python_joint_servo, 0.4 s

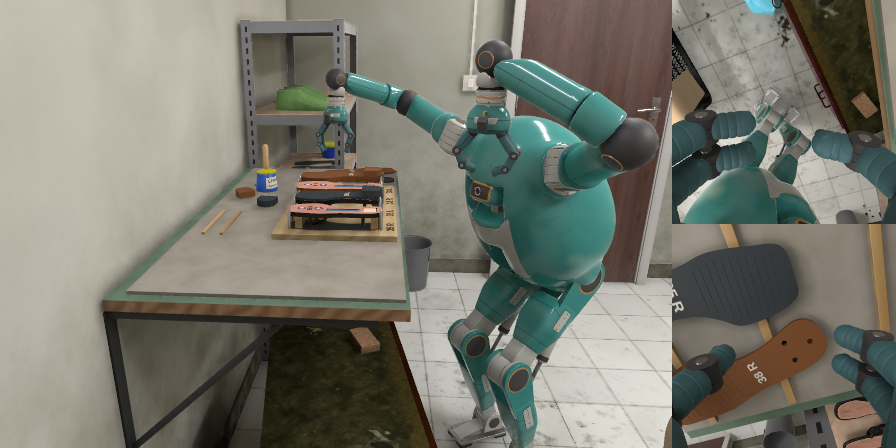R joints 131 118 -86 96 106 -105 49, 394 -535 117, 3 1 -100, 76 -65 2, 69, tips 0 -44 145, 12 43 146, -12 43 146. L joints 128 92 -55 116 -54 115 16, 367 273 199, 0 0 -100, 65 -76 0, 35, tips 0 27 130, 12 -26 131, -12 -26 131. Torso joints 371. Base. Camera 1062 1178 466, -34 -88 -33, -93 37 -1
right.servo_j([2.286, 2.060, -1.502, 1.673, 1.841, -1.835, 0.847])
right.gripper.move(0.069)
right.move_thumb(0.000, -0.044, 0.145)
right.move_index(0.012, 0.043, 0.146)
right.move_middle(-0.012, 0.043, 0.146)
left.servo_j([2.238, 1.601, -0.956, 2.022, -0.936, 2.009, 0.271])
left.gripper.move(0.035)
left.move_thumb(0.000, 0.027, 0.130)
left.move_index(0.012, -0.026, 0.131)
left.move_middle(-0.012, -0.026, 0.131)
torso.move(0.371)
base.move(0.000, 0.000, 0.000)

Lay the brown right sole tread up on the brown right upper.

right.servo_j([2.271, 2.201, -1.564, 1.801, 1.823, -1.787, 1.300])
right.gripper.move(0.070)
left.servo_j([2.235, 1.602, -0.957, 2.024, -0.937, 2.005, 0.271])
left.move_thumb(0.000, 0.026, 0.130)
left.move_index(0.012, -0.025, 0.131)
left.move_middle(-0.012, -0.025, 0.131)
torso.move(0.372)
